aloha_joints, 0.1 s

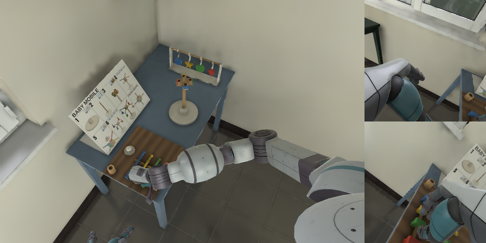R joints 55 25 -69 98 13 -73 50, 666 19 64, 3 -13 -99, 97 26 -1, 23, tips 21 36 153, 34 79 155, 9 80 154. L joints 3 29 -1 135 13 -73 90, 547 262 222, 43 -54 -72, -63 -75 19, 119, tips 21 14 152, 30 -130 154, 6 -130 154. Torso joints 528. Base. Camera 248 224 1251, 36 -41 -84, -73 -68 2
[0.052, 0.512, -0.012, 2.350, 0.234, -1.276, 1.571, 1.00, 0.021, 0.014, 0.152, 0.030, -0.130, 0.154, 0.006, -0.130, 0.154, 0.966, 0.438, -1.197, 1.705, 0.225, -1.269, 0.875, 0.20, 0.021, 0.036, 0.153, 0.034, 0.079, 0.155, 0.009, 0.080, 0.154, 0.528, 0.000, 0.000, 0.000]

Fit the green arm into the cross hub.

[0.052, 0.511, -0.012, 2.351, 0.234, -1.276, 1.572, 1.00, 0.021, 0.013, 0.152, 0.030, -0.130, 0.154, 0.006, -0.130, 0.154, 0.954, 0.432, -1.201, 1.684, 0.209, -1.247, 0.878, 0.20, 0.021, 0.037, 0.154, 0.033, 0.079, 0.154, 0.009, 0.080, 0.154, 0.528, 0.000, 0.000, 0.000]
